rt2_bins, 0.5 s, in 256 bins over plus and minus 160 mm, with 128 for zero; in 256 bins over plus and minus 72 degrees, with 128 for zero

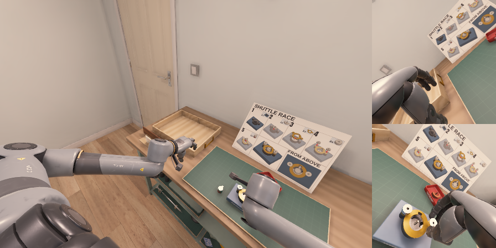R 520 -52 875, -1 0 -100, 94 -35 -1, 15, tips 16 31 123, 25 63 124, 6 62 124, -14 43 56. L 549 280 925, 34 4 -94, -92 21 -33, 69, tips 16 -4 124, 27 -89 125, 6 -89 125, -13 -40 67. Camera 126 44 1440, 71 41 -57, 50 -87 0

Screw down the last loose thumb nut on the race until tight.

0 127 128 128 129 128 190 174 128 121 128 129 133 128 128 134 128 128 126 134 128 128 128 128 128 128 71 128 128 128 128 128 128 128 128 128 128 128 128
